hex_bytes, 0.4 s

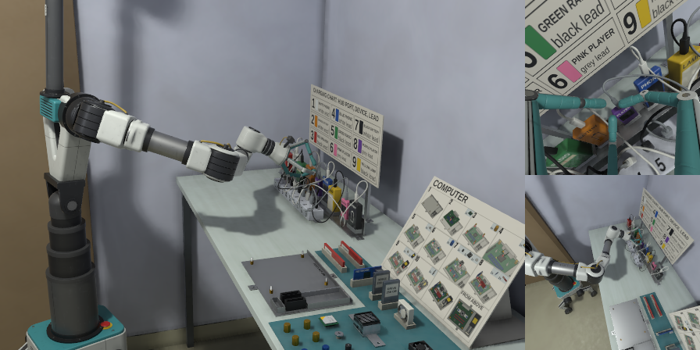R 216 687 2149, 87 46 15, -33 79 -51, 24, tips 0 -18 167, 15 9 167, -17 10 167. Base. Camera 796, 0 31 95, 100 -1 0

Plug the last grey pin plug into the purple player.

88A710645800800800DD580080080080080080080F7F27FE800800800
